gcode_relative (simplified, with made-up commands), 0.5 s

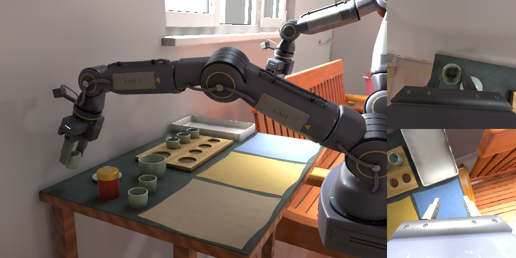R 437 -308 183, 25 -6 -97, -25 -97 -1, 58. L 751 374 85, 43 5 -90, 10 -99 -1, 46. Base. Camera 31 1024 411, 47 -84 -27, -87 -49 0

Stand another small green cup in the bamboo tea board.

T2 G91 G1 X-25.6 Y-77.9 Z18.3 A0.0 B0.1 C-2.3 S40.7
